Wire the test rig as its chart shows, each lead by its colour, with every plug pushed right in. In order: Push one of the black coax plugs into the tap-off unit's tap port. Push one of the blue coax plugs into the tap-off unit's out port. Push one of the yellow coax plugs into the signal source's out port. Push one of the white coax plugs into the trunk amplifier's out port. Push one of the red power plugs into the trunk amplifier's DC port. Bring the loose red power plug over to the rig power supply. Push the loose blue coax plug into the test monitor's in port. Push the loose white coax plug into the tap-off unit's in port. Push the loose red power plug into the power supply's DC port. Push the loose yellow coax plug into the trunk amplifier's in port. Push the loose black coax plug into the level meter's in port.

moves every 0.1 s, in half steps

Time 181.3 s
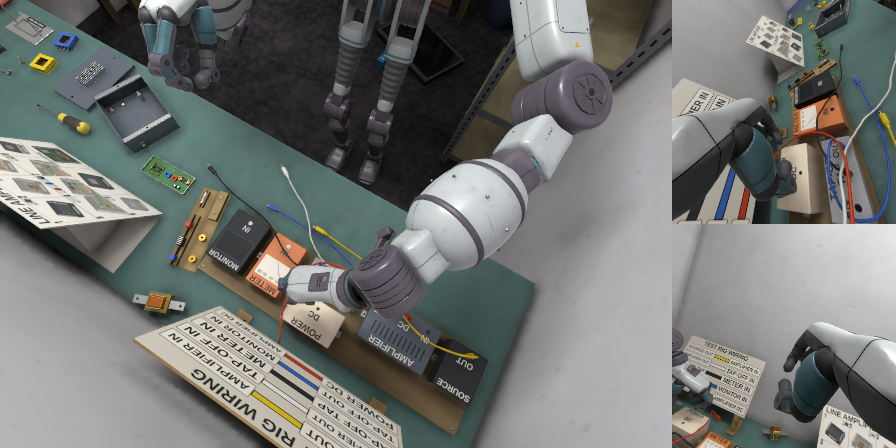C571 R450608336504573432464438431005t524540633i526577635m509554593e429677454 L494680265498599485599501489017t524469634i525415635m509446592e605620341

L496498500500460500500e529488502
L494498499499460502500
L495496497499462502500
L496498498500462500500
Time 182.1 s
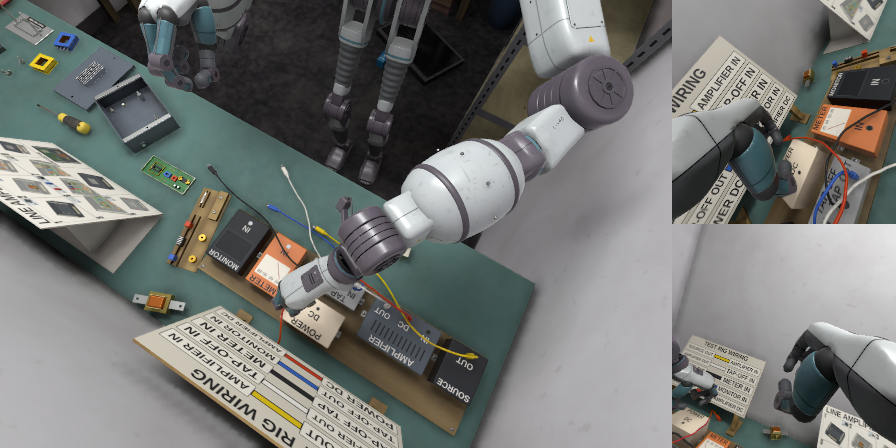C571 R450608336504573432463438431005t524540633i526577635m509554593e429677454 L492679265506599486590501544017t524469634i525415635m509446592e610618341

L494496499500460500500
L495498497498460499500
L495500497498460499500e483500498
L494498499500460500500
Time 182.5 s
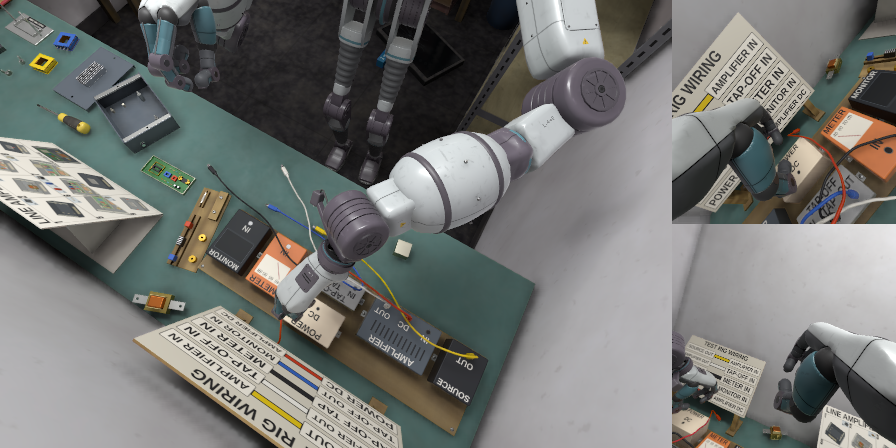C571 R450608336504573432463438431005t524540633i526577635m509554593e429677454 L491678264509599487577501564017t524469634i525415635m509446592e608619341

L495498497500460500500
L495502497499462502500
L493504496500462504500
L493504492499462506500
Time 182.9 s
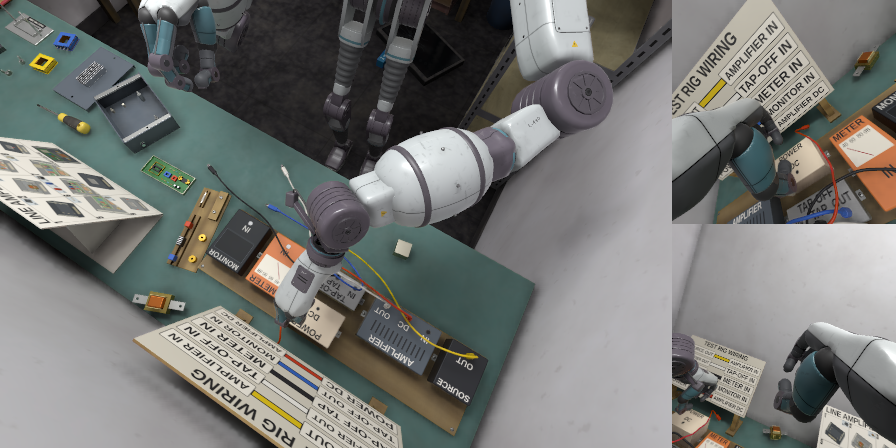C571 R450608336504573432463438431005t524540633i526577635m509554593e429677454 L490678264511599491553502585017t524469634i525415635m509446592e603621341

L491510491500462509500
L490512490499462511500
L490512490499462511500e474514502
L489510492498462512500
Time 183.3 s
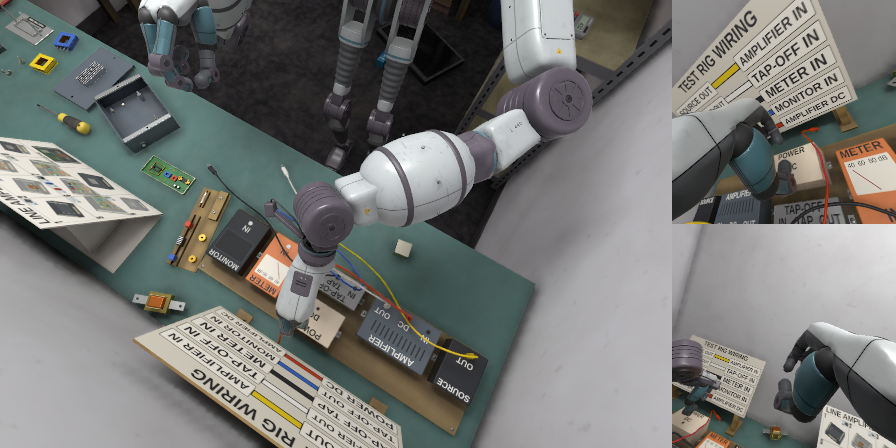C571 R450608336504573432463438431005t524540633i526577635m509554593e429677454 L488680262505600493528505596017t524469634i525415635m509446592e598624341

L490512490498462512500
L490512490498464512500
L489512492496464512500
L490510490497462510500
